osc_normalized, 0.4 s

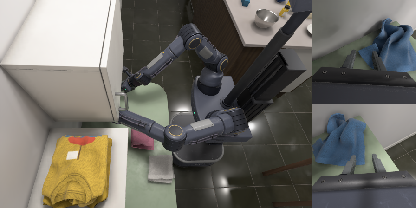R 653 -107 844, 65 -25 -72, -41 -91 -5, 43. L 781 48 842, 57 -47 -67, -60 -80 5, 43. Base. Camera 532 553 1735, -10 -51 -85, -100 5 9

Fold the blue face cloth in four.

[0.066, 0.010, -0.081, -0.002, 0.005, -0.058, 0.22, 0.108, -0.059, -0.071, 0.015, 0.018, -0.078, 0.21, 0.000, 0.000, 0.000]
